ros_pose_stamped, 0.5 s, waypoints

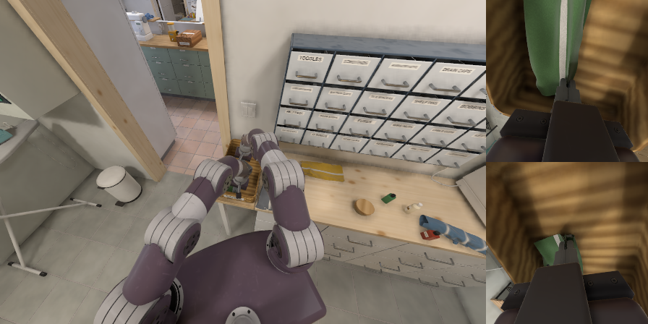R 606 -229 32, 18 13 -98, -53 -82 -21, 3. L 440 -140 30, 15 15 -98, -53 -82 -21, 5. Base. Head -20 52. Camera 15 -28 828, 58 -21 -78, -34 -94 0
right_pose: {position: {x: 0.6063, y: -0.2295, z: 0.0317}, orientation: {x: -0.952, y: 0.287, z: -0.068, w: 0.088}}
right_gripper: {position: 0.0033}
left_pose: {position: {x: 0.4396, y: -0.1399, z: 0.0304}, orientation: {x: -0.952, y: 0.286, z: -0.050, w: 0.094}}
left_gripper: {position: 0.0051}
base: {forward: 0.0000, left: 0.0000, turn_left: 0.000}
head: {pan: -0.350, tilt: 0.899}

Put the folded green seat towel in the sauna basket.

right_pose: {position: {x: 0.6004, y: -0.2394, z: 0.0275}, orientation: {x: -0.953, y: 0.288, z: -0.061, w: 0.064}}
right_gripper: {position: 0.0223}
left_pose: {position: {x: 0.4342, y: -0.1487, z: 0.0255}, orientation: {x: -0.955, y: 0.286, z: -0.043, w: 0.070}}
left_gripper: {position: 0.0221}
base: {forward: 0.0003, left: 0.0004, turn_left: 0.000}
